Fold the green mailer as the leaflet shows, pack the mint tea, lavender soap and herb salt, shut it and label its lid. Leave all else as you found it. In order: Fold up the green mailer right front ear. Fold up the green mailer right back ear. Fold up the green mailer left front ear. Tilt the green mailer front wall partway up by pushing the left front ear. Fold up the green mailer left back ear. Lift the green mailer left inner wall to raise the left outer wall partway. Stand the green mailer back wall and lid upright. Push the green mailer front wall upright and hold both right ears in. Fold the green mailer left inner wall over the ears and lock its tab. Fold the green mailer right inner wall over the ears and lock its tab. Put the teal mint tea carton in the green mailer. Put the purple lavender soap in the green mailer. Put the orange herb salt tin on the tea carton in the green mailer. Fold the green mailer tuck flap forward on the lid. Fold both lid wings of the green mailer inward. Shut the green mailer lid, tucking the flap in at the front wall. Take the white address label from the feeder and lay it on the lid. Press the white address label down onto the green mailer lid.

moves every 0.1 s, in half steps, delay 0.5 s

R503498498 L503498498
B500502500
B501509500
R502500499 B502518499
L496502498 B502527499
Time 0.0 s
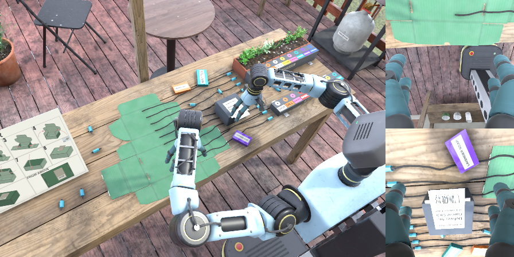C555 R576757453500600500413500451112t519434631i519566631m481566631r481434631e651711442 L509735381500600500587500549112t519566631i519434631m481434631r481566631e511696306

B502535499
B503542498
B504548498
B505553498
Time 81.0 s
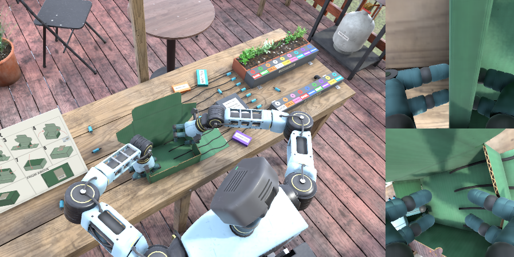C555 R502771422438578501577561520039t519472612i519528612m481528612r481472612e612720407 L468790390500600500588500548004t519514607i519494604m481494605r481513606e435709326

R500502500 Lt500500499i500499503
hold
Li500499501r500500501
L504508500499496503500t500501501i500497501m500498501r500501501
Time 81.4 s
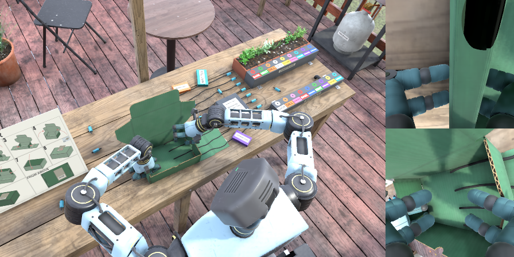C555 R502771422438578501577561520039t519472612i519528612m481528612r481472612e611720407 L468791390500600500588500548006t519516609i519494603m481494603r481515606e435710326

L506504501499488503500t500503501i500492501m500492501r500504501
L506502501499478503500t500505501i500488502m500488502r500506501
L506502501498470504500t500505501m500489501r500506501
L506508501498472504500i500493501r500504501
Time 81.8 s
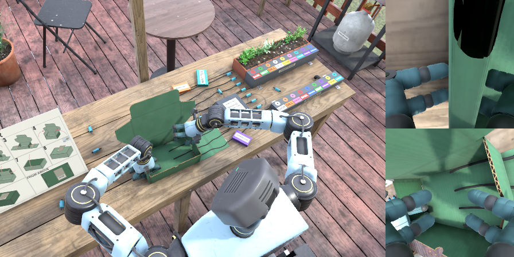C555 R502771422438578501577561520039t519472612i519528612m481528612r481472612e611720407 L468791390501600501588499548008t519516607i519492607m481492607r481515607e435710326

L504518500499478503500t500502501
L502522499499486503500m500498500
L502528499
Rm500501500
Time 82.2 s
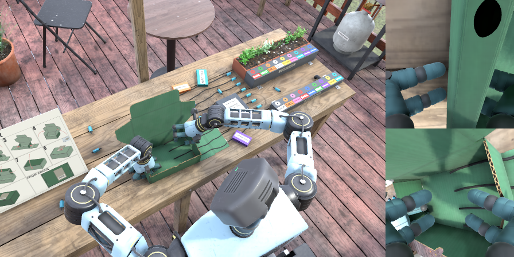C555 R502771422438578501577561520039t519472612i519528612m481528612r481472612e611720407 L468791390501600501585499553017t519519608i519485608m481486608r481518608e435710326

L502526499498500504500
L502514499498512504500t500499499
L502500499499526506500t500498499
L502496499499526506500
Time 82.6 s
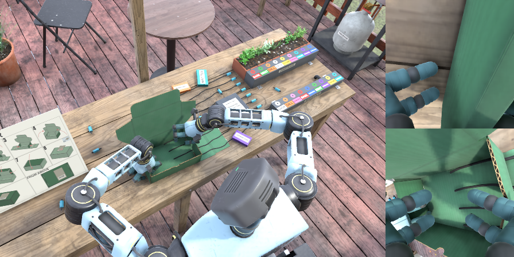C555 R502771422438578501577561520039t519472612i519528612m481528612r481472612e611720407 L469791391501600501577498564028t519523610i519479609m481479609r481522609e435710326

L502496499
hold
hold
hold
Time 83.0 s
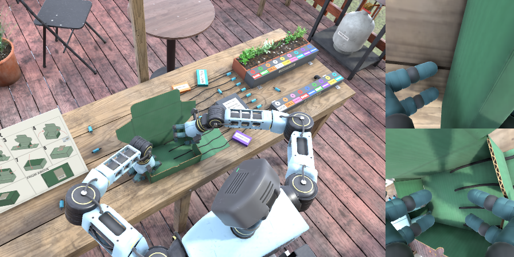C555 R502771422438578501577561520039t519472612i519528612m481528612r481472612e611720407 L469792390502600501577498563028t519523610i519479609m481478609r481522609e435711326

R501502497 L504494502499504503500
R501504497 L508488505499508503500
R501506497 L511488507499512503500
R501508497 L513494506500512500500
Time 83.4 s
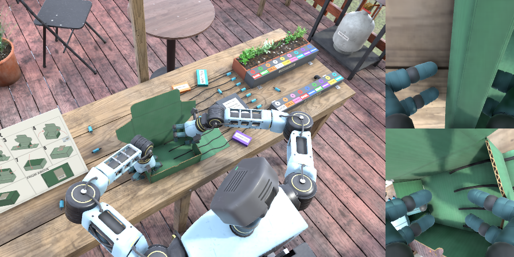C555 R502771422438578501577561520039t519472612i519528612m481528612r481472612e611720407 L469791391501600500584499554027t519522609i519479609m481478609r481522609e435710326

L509498504t500499500
Rm500502501
hold
hold
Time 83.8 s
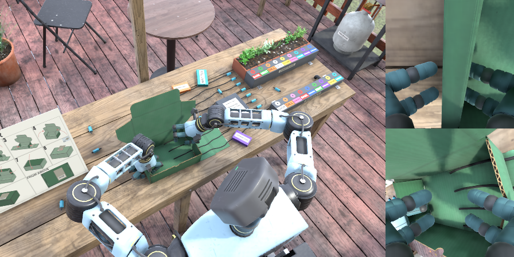C555 R502771422438578501577561520039t519472612i519528612m481528612r481472612e611720407 L470790391499600500586501551027t519522609i519479609m481478609r481522609e436710327

L499500498i500505500m500505500r500495500
L496500498
L495500496i500505500m500505500r500501500
L495500496t500498499i500503498m500503498r500497498
Rm500503502 L495500496t500493496i500509494m500509494r500490493
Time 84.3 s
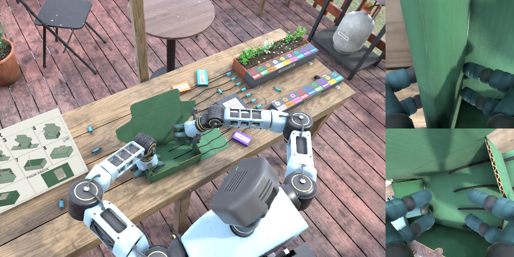C555 R502772422438579501577560520039t519472612i519527612m481527612r481472612e611720407 L471789392500600500588500548026t519521609i519479609m481478609r481522609e437710328

Ri500501501 L495500496t500489493i500514489m500514489r500482488
L494498494t500489493i500514489m500514489r500483488
L495498496t500490494i500513492m500512492r500486491
Lt500492495i500510495m500510495r500488493
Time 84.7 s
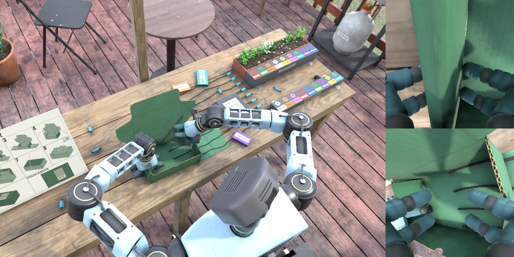C555 R502772422438579501577560520039t519472612i519527612m481527612r481472612e611720407 L470789392500600500588500548022t519521609i519483609m481483609r481521610e436710328

L498498497
Rm500501500 Lr500488492
hold
Lt500494496
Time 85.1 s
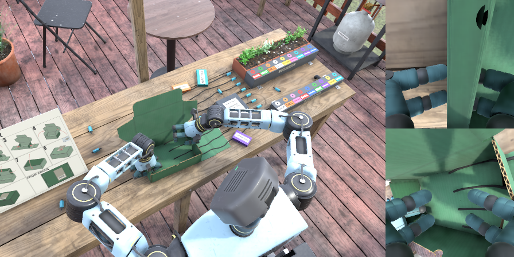C555 R502772422438579501577560520039t519472612i519528612m481529613r481472612e611720407 L469789391500600500588500548004t519512606i519492603m481491603r481511604e436710327

Ri500499499 Li500508494m500508494r500488492
hold
L499502498t500495497i500507495m500507495r500490493
L502508499501502502500i500506496r500491494
L503514501501504502500t500496497m500506496
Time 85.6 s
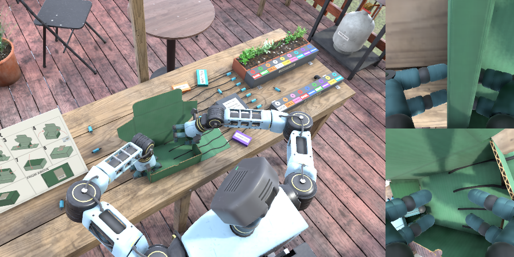C555 R502772422438579501577561520039t519472612i519528612m481528612r481472612e611721407 L469789391500600500588500548003t519512606i519492605m481492605r481511606e436710327

L503520501i500505496r500492495
Rm500501500 L503520501500502500500t500497498m500505496
L503524501
R502504499 L503526501t500497498i500505498m500505498r500493497
L503526501r500494497
Lm500504499
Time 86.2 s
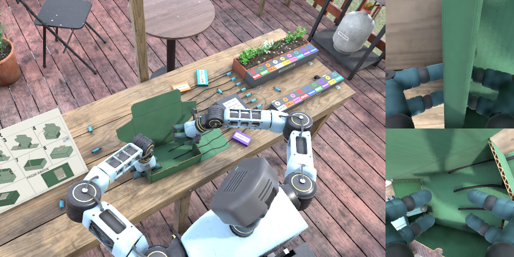C555 R502772422438579501577561520039t519472612i519527612m481528612r481472612e611721407 L469791391499600500588501547004t519512606i519492605m481492605r481511606e436710327

hold
Rm500502501 Li500504499r500494498
hold
hold
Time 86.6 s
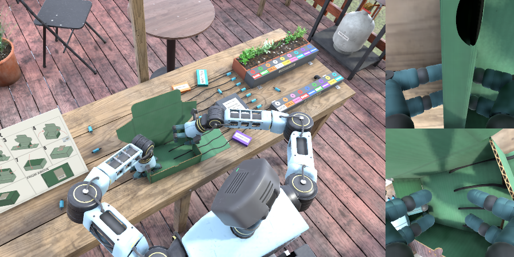C555 R502772422438578501577561520039t519472612i519527612m481528612r481472612e611721407 L469791391500600501588500547004t519511606i519491604m481491604r481511605e436711327

Lt500498499
hold
L502524499498496501500r500495498
L502524499498486501500t500499500i500503500m500503500r500496499
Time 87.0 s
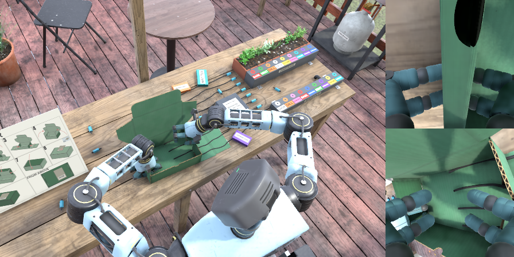C555 R502772422438578501577561520039t519472612i519527612m481527612r481472612e611721407 L469791391500600501588500547004t519511606i519491604m481491604r481511605e436711327

L502524499498478501500
L503526501497474502500
L503530501497476502500i500502500m500503500
Rm500502501 L503534501498480504500r500498500
L503536501
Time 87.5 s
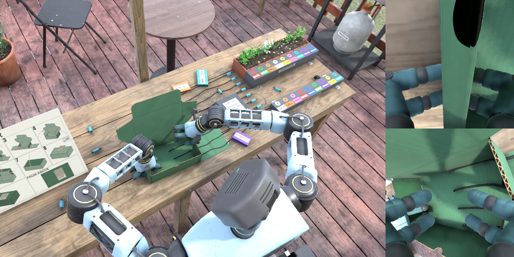C555 R502772422438578501577561520039t519472612i519527612m481528612r481472612e611721407 L469791391500600501588499547004t519511606i519491604m481491604r481511605e436711327

Lt500497499
Rm500502501 L502538499
hold
Li500500501
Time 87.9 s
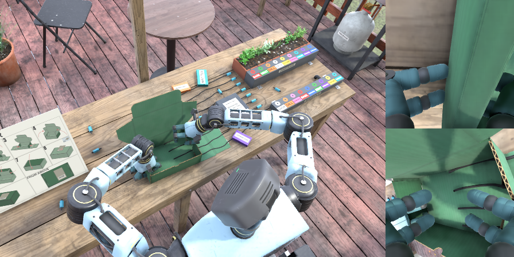C555 R502772422438578501577561520039t519472612i519527612m481528612r481472612e611721407 L469791391501600501582499558005t519513607i519492604m481489605r481509604e436711327

R499502503500500500500 L499502503500500500500
hold
R499502503
hold
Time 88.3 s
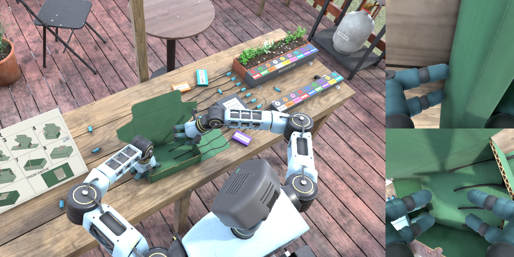C555 R502772422438578501577561520039t519472612i519527612m481528612r481472612e611721407 L469792391501600502579498561005t519514607i519493604m481488605r481509605e436711327

hold
L499504498491492513500t500498499m500503499
L496504498486488523500t500499500m500501500r500499500
Rm500501500 L496512498487488525500t500501500i500499500m500499500r500501500
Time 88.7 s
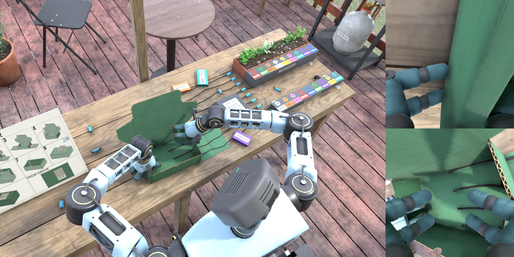C555 R502772422438579501577560520039t519472612i519527612m481528612r481472612e611721407 L469791392503600502580497560006t519514607i519492605m481487606r481509605e435711326

L496520498492490517500
L496528498
L498534497
Rm500501500 L498534497t500498499
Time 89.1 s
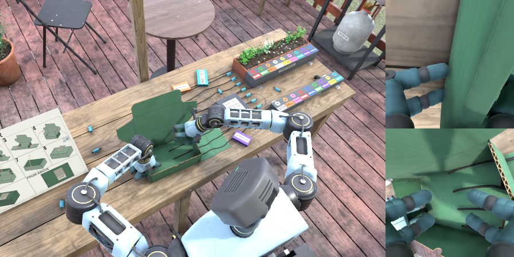C555 R502772423438579501577560520039t519472612i519527612m481528613r481472612e611721407 L469791392501600501580499560006t519514608i519492605m481487606r481509605e436711327

hold
Lm500502499
Rm500501500
hold
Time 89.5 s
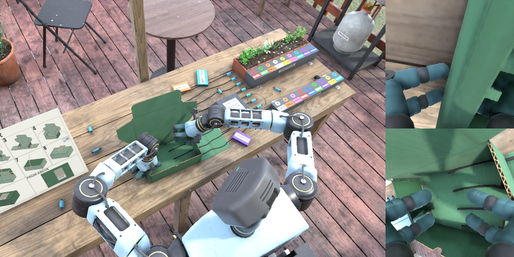C555 R503772422438578501577560521039t519472612i519527612m481528613r481472612e611720407 L469791392491599496576510564009t518516608i519491605m481486607r481510606e439710331

Lt500497499
Rm500501500 Lm500503498
R497498499 L497530495t500501501i500499503m500499502r500499503
R505478492 L498518497498510497500t500499500i500501501m500502500r500499501
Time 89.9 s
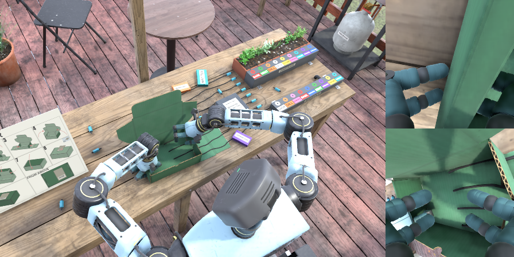C555 R503772422438578501577560521039t519472612i519527612m481528612r481472612e611721407 L469792392490599497576509565009t518516608i519491606m481485607r481510606e439710331

R516456488 L499504498499522491500t500496498i500505498m500506497r500496498
R540448501503492501500m500501500 L502502499501532487500t500493496i500508494m500510494r500493494
R566454515506480499500m500501500 L501500497503532486500i500507495r500493495
R584462528509474499500m500499500 L495500489503524489500t500495497i500508494m500508495r500492495
R593470531510470496500m500499500 L487500475
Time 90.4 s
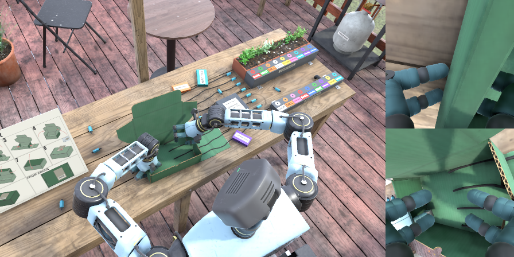C555 R503772422438579501577560521039t519472612i519527612m481528612r481472612e611721407 L469792392490599497576509565009t518516608i519491606m481485607r481510606e439711331

R593488524505466490500m500500501 L473500458t500496498
R588510513499462479500m500501500 L459500443i500508495m500508495
R576538497493460469500m500501500 L450500435
R564560486488462462500 L449500433i500508494
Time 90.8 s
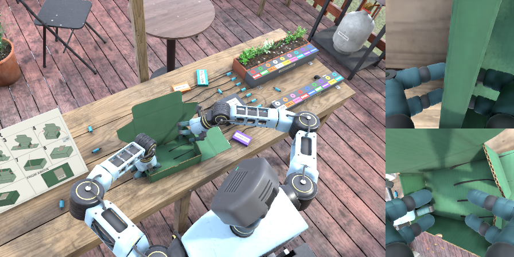C555 R509764422438579500576560525039t519472612i519527612m481528612r481472612e617718405 L469791392496600499585504553005t518513607i519492607m481488607r481509606e437711329

R553574483496464455500 L458500444
R547580485506468454500e460498518 L469502458
R541580491518470453500e463496516 L482508476
R536574494526474458500 L492512486e499502498
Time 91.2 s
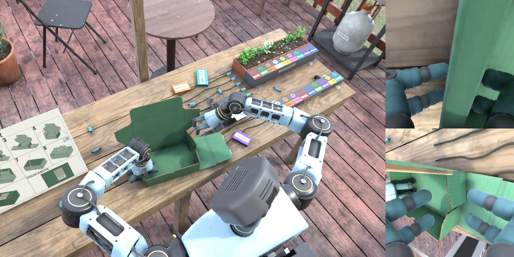C555 R525762427443582491573555541039t519472612i519527612m481528612r481472612e626717402 L465791386498600500588501548004t518513607i519493607m481487607r481508607e432711322

R524550497520482471500e475504509 L499514494e502500503
R511524498512490485500
hold
hold
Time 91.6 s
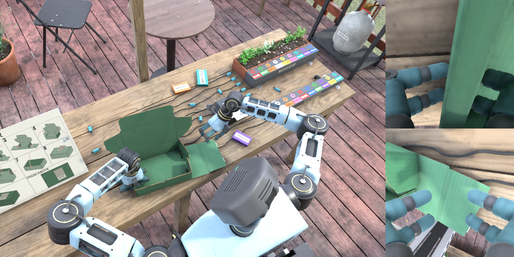C555 R535774424467592479574539556039t519472612i519527612m481528612r481472612e623718403 L457791377499600500588501548004t518513607i519493607m481488607r481508607e427710311

hold
R499500498
hold
R505500490494510506500
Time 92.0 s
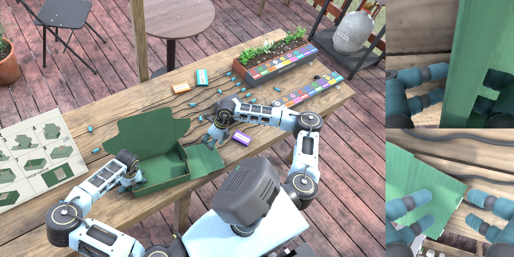C555 R541783424487598486572519567039t519472612i519527612m481528612r481472612e618718405 L456791376499600500588501548004t518513607i519493607m481488607r481508607e426709311

R515502472487526520500
R522500456481542531500
R529496449478552533500
R527504445473550540500
R523526438468544555500
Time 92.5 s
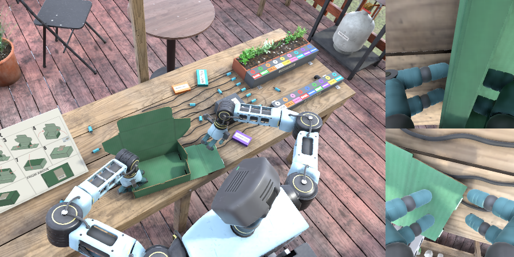C555 R541784424488598488571517568039t519472612i519527612m481528612r481472612e618718405 L456791376499600500588501548004t518513607i519493607m481488607r481508607e427709311

R502534447475532554500
R468522464487516532500 L497512495
R447502479 L500514496
R447484484498498504500 L502518499498498501500
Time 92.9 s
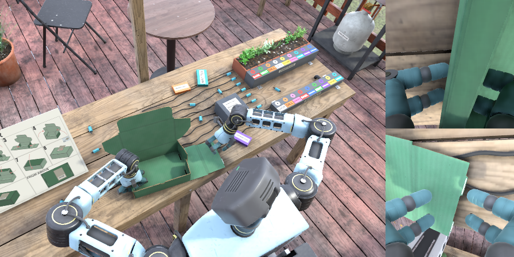C555 R544784417468593483581536546039t519472612i519527612m481528612r481472612e630719400 L456791376499600500588501548004t518513607i519493607m481488607r481508607e427709311

R463464486498500504500 L504520500498496504500
R478444488499500506500 L504524500
R483430487499498506500 L504526500497498502500
R477422486497494507500 L503524498497500499500
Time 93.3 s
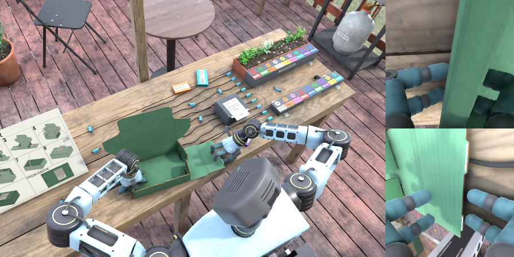C555 R543788409442579479574561527039t519472612i519527612m481528612r481472612e642721390 L456791376498600500588501548004t518513607i519493607m481488607r481508607e427710311

R465420482495502510500
R450422484493520519500
R437428478492518521500e488488510
R424434472495496518500i500500501e464490530
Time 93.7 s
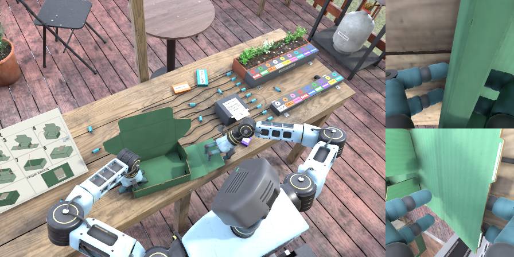C555 R536781406441577478573563526039t519472612i519527612m481528612r481472612e639721393 L457792376497600500587503549004t518513607i519493607m481487607r481508606e427709312

R416444468496482512500
R414452469496488509500i500501500m500499499
R406472467496498512500
R387502460495502518500i500500499m500499499
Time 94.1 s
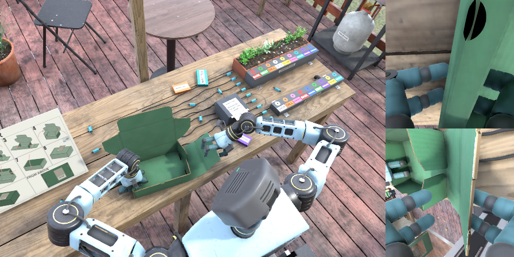C555 R530767403434572479569569521039t519472612i519528612m481528612r481472612e639719393 L457792376497600500587503549004t518513607i519493607m481487607r481507606e427710312

R417490469496500509500
R497440499504500491500
R575416529507500481500
R614440539505502490500
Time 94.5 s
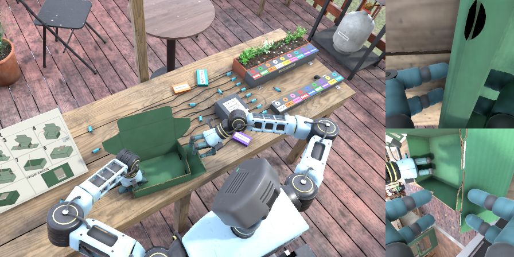C555 R516757398430567474563575523040t519472612i519528612m481528612r481472612e631718399 L457792376498600500587502549004t518513607i519493607m481487607r481507606e427710311

R621486542498500501500
R624518543495500510500
R621542542493498516500
R615560541493500519500
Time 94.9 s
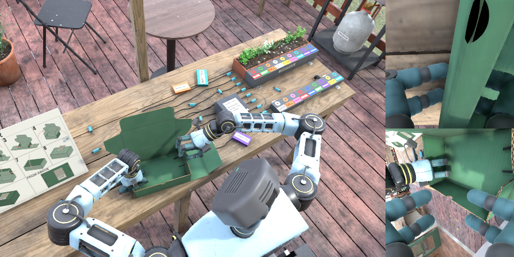C555 R507752395429566474562576522039t519472612i519527612m481527612r481472612e621718404 L457792376496600499587503549004t518513607i519493606m481487607r481507606e427710312

R603582537492500521500
R591600533490500522500
R567614524491500520500
R537626514493500516500
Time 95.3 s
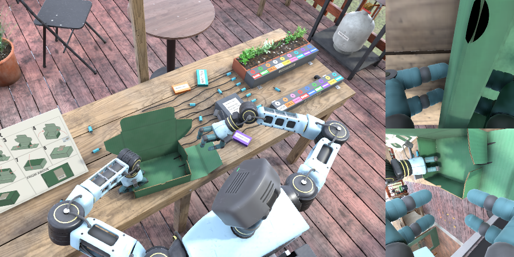C555 R527748402428565474561576522039t519472612i519527612m481527612r481472612e637716395 L457792376496600499587504549004t518513607i519493606m481487607r481507606e427710312

R512608504
R500568500
R497528499
hold
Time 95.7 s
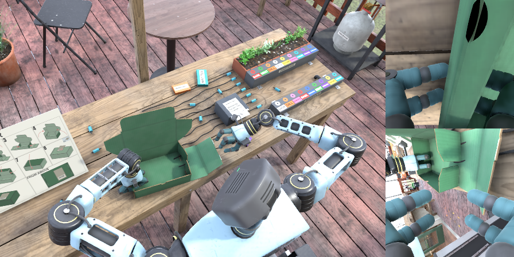C555 R545762408420553471550585518039t519472612i519527612m481527612r481472612e649716383 L457792376496600499587504549004t518513607i519493606m481487607r481507606e427710312

R497502499500500500500
hold
hold
hold
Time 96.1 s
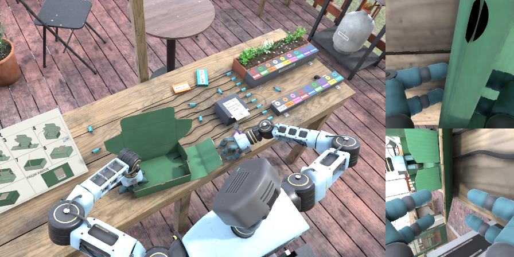C555 R548779409417547469545588516039t519472612i519527612m481527612r481472612e648720384 L457792376496600499587504549004t518513607i519493606m481487607r481507606e427710312

R488448503511500488500
R471406502521500477500
R429414492528502473500e487480520
R390458479530504476500e456496551
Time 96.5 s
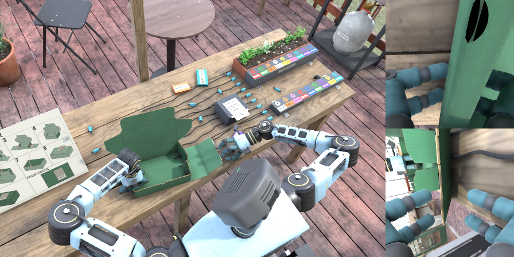C555 R548779409417547469544588516039t519472612i519527612m481527612r481472612e648721384 L457792376496600499587504549004t518513607i519493606m481487607r481507606e427710312

R370490473529504482500
R368504470528502487500
R372528469523502495500
R377550466520502502500
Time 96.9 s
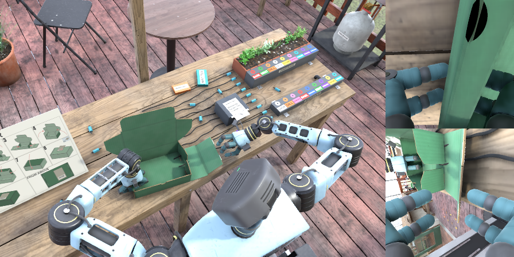C555 R545770409422556473551583522039t519472612i519527612m481527612r481472612e649718383 L457792376496600499587504549004t518513607i519493606m481487607r481507606e427710312

R392550466515502505500
R403534466
R398514462
R400506461
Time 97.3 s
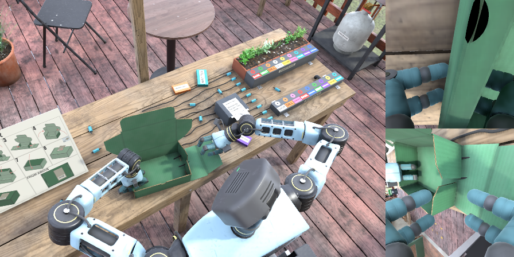C555 R524768405428568485560572535039t519472612i519527612m481527612r481472612e639719394 L457792376496600499587504549004t518513607i519493606m481487607r481507606e427710312

R465504486
R547502518i500501501m500501501e548488486
R595494535499500498500
R601482533495500496500
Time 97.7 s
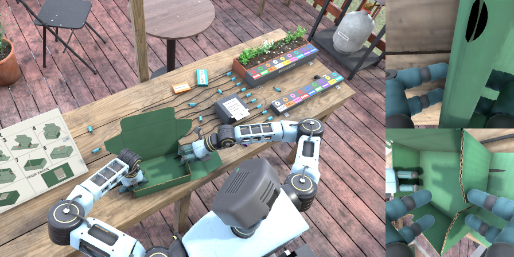C555 R505775400427568491559570540039t519472612i519527612m481527612r481472612e622723403 L457792376496600499587504549004t518513607i519493606m481487607r481507606e427709312

R599468530492500491500
R601458529488500489500
R605468528484500486500
R609486526483500485500
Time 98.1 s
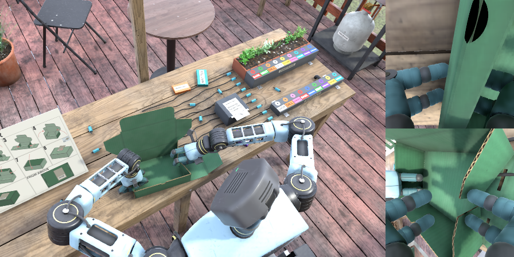C555 R502775398427568491560570540039t519472612i519528612m481528612r481472612e615725405 L457792376496600499587504549004t518513607i519493606m481487607r481507606e427709312

R619496527480500484500
R621504528480500484500
R585540520482500486500
R541580505485500488500
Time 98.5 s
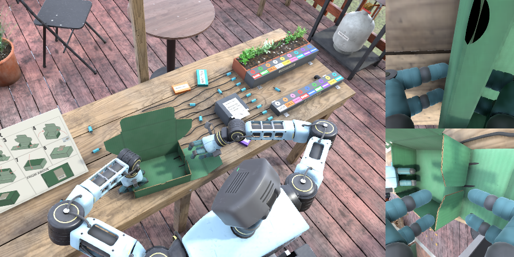C555 R520769404430570489563568537040t519472612i519528613m481528613r481472612e631720399 L457792376496600499587504549004t518513607i519493606m481487607r481507606e427709312

R508576497
R498544497497500495500
R500514500
hold
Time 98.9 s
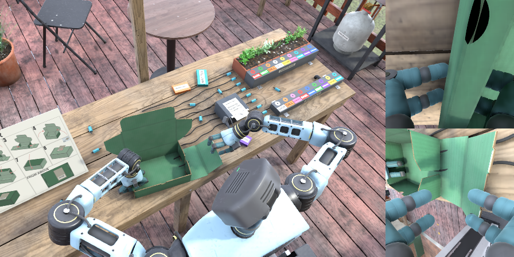C555 R540768408436575482569566529040t519472612i519528613m481528613r481472612e643717389 L457792376496600499587504549004t518513607i519493606m481487607r481507606e427709312

hold
hold
hold
hold
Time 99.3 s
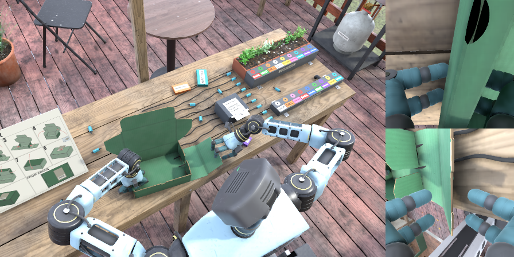C555 R543779408439576478572565526040t519472612i519528613m481528613r481472612e643719389 L457792376496600499587504549004t518513607i519493606m481487607r481507606e427709312

R497500502
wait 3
R471514488498498501500
R447522479498498504500e466512528
R440492476e466504528
R448446481498500504500e481488519
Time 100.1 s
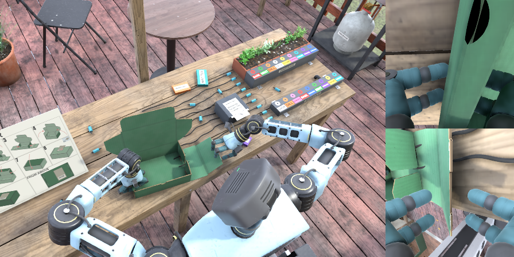C555 R543779409440577478572564526040t519472612i519528613m481528613r481472612e643719389 L457792376496600499587504549004t518513607i519493606m481487607r481507606e427709312

R448412481497502507500
R438402477496500509500
R424410472496500512500
R413424467496500512500m500499499
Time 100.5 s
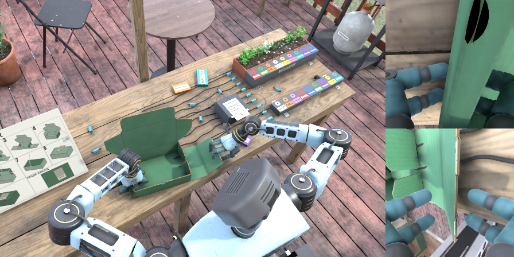C555 R539781407439576477571565526040t519472612i519528613m481528613r481472612e641720392 L457792376496600499587504549004t518513607i519493606m481487607r481507606e427709312

R405442465496500512500i500499499
R402460465496500512500
R399482464496500512500e426500537
R405500465496500512500
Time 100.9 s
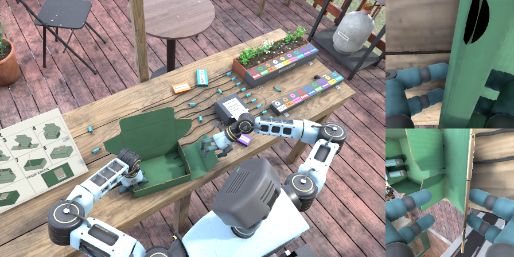C555 R530769403436573476569568525040t519472612i519528613m481529613r481472612e637718395 L457792376496600499587503549004t518513607i519493606m481487607r481507606e427710312

R423512471496500509500
R444516478498500508500
R469514489i500501501
hold
